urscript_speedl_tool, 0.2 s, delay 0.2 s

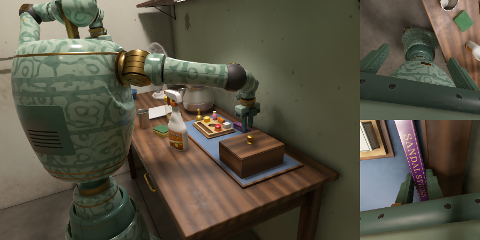R 273 521 1062, 0 100 0, 89 0 46, 23. L -375 171 1169, 0 100 0, 95 0 -31, 110. Base. Camera 560, -4 39 92, 100 9 0

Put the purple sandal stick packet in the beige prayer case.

speedl(in_tool([-0.002, 0.001, -0.017, 0.00, 0.00, 0.00]), a=5) # right
rq_move(212) # right
speedl(in_tool([0.000, 0.000, 0.000, 0.00, 0.00, 0.00]), a=5) # left
rq_move(0) # left
set_base([0.000, 0.000, 0.00])
